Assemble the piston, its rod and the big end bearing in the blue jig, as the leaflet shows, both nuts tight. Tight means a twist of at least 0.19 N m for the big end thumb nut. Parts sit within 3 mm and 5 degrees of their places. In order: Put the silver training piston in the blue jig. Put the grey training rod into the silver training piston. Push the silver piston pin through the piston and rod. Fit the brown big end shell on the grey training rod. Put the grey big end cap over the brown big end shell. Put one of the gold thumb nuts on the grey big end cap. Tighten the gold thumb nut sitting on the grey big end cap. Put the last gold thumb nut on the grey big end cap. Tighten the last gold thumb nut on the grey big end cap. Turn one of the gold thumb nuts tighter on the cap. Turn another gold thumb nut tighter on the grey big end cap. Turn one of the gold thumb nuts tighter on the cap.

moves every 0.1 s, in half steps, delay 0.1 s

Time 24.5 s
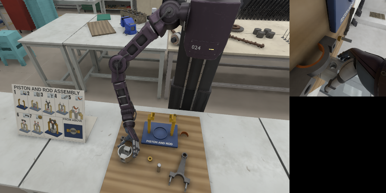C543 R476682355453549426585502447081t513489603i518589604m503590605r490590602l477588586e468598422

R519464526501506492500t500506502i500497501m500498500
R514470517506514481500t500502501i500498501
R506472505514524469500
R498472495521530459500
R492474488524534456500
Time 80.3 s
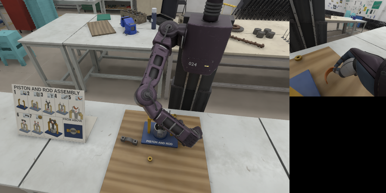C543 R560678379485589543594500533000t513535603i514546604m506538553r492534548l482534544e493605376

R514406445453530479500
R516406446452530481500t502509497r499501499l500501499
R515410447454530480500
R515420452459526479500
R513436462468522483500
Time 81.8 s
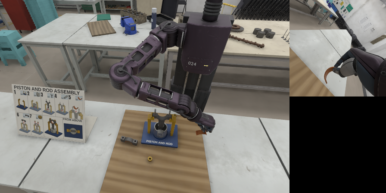C543 R566646360517598487598483500000t513535604i514546604m506538553r491535547l482535543e474588384

B459468499
B454464500
B451462500
B449461499
B451463499
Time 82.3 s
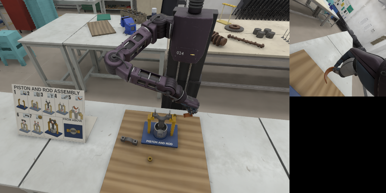C543 R555645387517598487598482500000t513535604i514546604m506538553r491535547l482535543e464588411

B455465499
B461470500
B468475500
B476482500
B487490500
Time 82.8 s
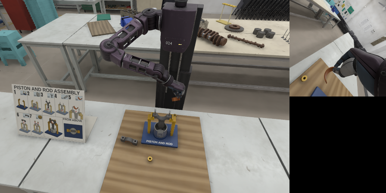C543 R545645416517598487598482500000t513535604i514546604m506538553r491535547l482535543e454588438

hold
hold
hold
hold
hold
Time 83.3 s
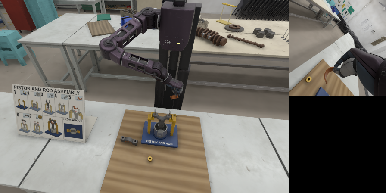C543 R544646418517598487598483500000t513535604i514546604m506538553r491535547l482535543e453588442

hold
hold
hold
R481494485487502490500
R458486470475506478500
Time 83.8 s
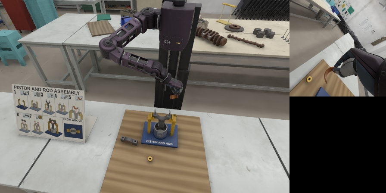C543 R543645419517598487598482500000t513535604i514546604m506538553r491535547l482535543e453588442

R442482459462510472500
R437482450454516471500e449508569
R446486441449526473500e464542576
R458494437449530477500e484582580
R474502445457530483500e512614580
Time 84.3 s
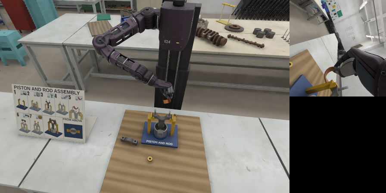C543 R530641405535580451591459498000t513535604i514546604m506538553r491535547l482535543e441592458

R484510449466532489500
R491514452475532493500
R496516454483530494500
R497514462489526495500
R499510478
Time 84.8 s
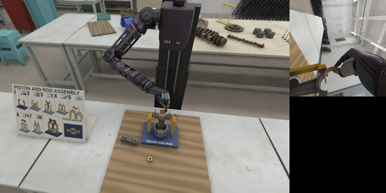C543 R525642391525558423584448488000t513535604i514546604m506538553r491535547l482535543e450620475

hold
hold
R504500502
R504500500498502499500
R503504497495502502500
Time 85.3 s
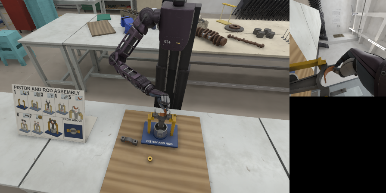C543 R524643388521556420583447484000t513535604i514546604m506538553r491535547l482535543e454625478

R502508496491500505500
R502510496489500506500
R500510496489500506500
R502510496491500505500
R504508495494500504500
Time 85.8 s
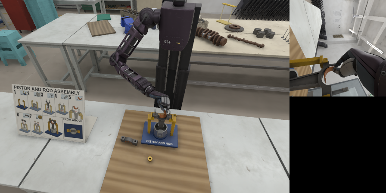C543 R524645387518551416585448487000t513535604i514546604m506538553r491535547l482535543e455626478

R505508498
R505506498
hold
hold
R502500501t502507497i501493497r500501500
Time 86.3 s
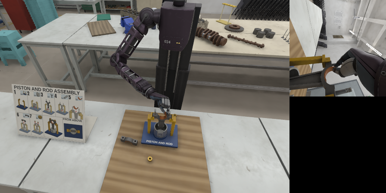C543 R524647386518548414585449489000t513535604i514546604m506538553r491535547l482535543e456626477

Rt501503499i500497499
Rt500499500i500501500r500499500
Rt500497500i500503500r500499500
Rt500497500i500503500
R500500500
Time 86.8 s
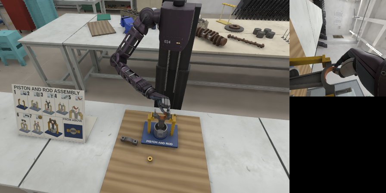C543 R524647386518549414585449489000t513533604i514548604m506538553r491535547l482535543e456626477

Rt500497500m500499502r500500501l500499502
R500502500t500496501i500502501m500500504r500499503l500499503
Ri499502501m500499507r500499506l500498505
R499496502
R498492504m500501503l500500502
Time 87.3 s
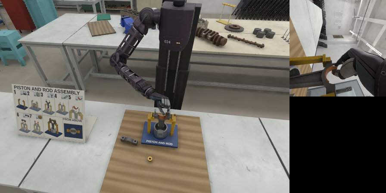C543 R524647386518549414585449489003t513528604i514551605m506537557r491534550l481534546e455626477

R498490504t500499500m500500502r500500502l501500501
R498490504r500500502l501500501
R497490503m500500502l501500502
R495492502
R494492499m500500501r500500501l500500501
